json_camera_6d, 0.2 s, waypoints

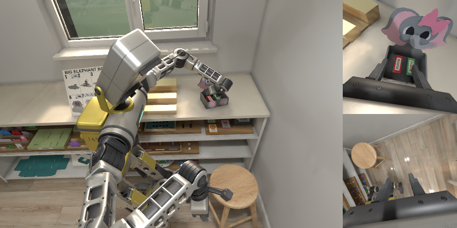R 110 315 698, 26 73 63, -11 67 -73, 46. L 263 -139 1351, -14 9 99, 96 -22 16, 65. Base. Camera 923, -5 -74 -67
{"right": {"position": [0.110, 0.315, 0.698], "rotation": [0.959, -0.120, -0.256, -0.112, 0.671, -0.733], "gripper": 0.046}, "left": {"position": [0.263, -0.139, 1.351], "rotation": [-0.227, -0.972, 0.057, 0.964, -0.216, 0.156], "gripper": 0.065}, "base": [0.000, 0.000, 0.000]}

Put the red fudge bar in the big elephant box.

{"right": {"position": [0.111, 0.315, 0.699], "rotation": [0.959, -0.120, -0.256, -0.112, 0.672, -0.732], "gripper": 0.046}, "left": {"position": [0.273, -0.119, 1.316], "rotation": [-0.233, -0.971, 0.056, 0.961, -0.221, 0.163], "gripper": 0.080}, "base": [0.000, 0.000, 0.000]}
